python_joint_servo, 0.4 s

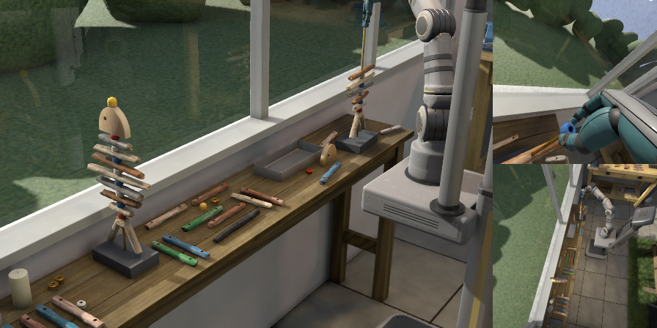R joints 51 15 19 63 -9 65 19, 473 -291 440, 10 9 -99, 65 -76 0, 8, tips 13 24 105, 13 53 105, 6 38 53. Torso joints 518. Base. Camera -639 1666 957, 58 -70 -42, -77 -64 0
arm.servo_j([0.887, 0.264, 0.333, 1.096, -0.156, 1.141, 0.335])
arm.gripper.move(0.008)
arm.move_thumb(0.013, 0.024, 0.105)
arm.move_index(0.013, 0.053, 0.105)
arm.move_middle(0.006, 0.038, 0.053)
torso.move(0.518)
base.move(0.000, 0.000, 0.000)

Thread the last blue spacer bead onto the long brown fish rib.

arm.servo_j([0.890, 0.258, 0.333, 1.112, -0.153, 1.131, 0.335])
arm.gripper.move(0.000)
arm.move_thumb(0.015, 0.038, 0.101)
arm.move_index(0.015, 0.040, 0.101)
